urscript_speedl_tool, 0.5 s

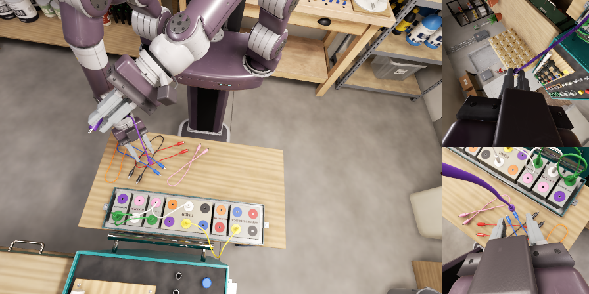R -194 737 301, 35 81 -47, -80 0 -60, 44. L -186 374 215, -70 42 -57, 62 76 -20, 11. Base. Camera 873, 10 90 42, 99 -11 0

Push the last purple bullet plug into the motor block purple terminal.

speedl(in_tool([0.044, -0.006, 0.031, 0.00, 0.00, 0.00]), a=5) # right
rq_move(243) # right
speedl(in_tool([-0.001, 0.001, 0.000, 0.00, 0.00, 0.00]), a=5) # left
rq_move(255) # left
set_base([0.000, 0.000, 0.000])
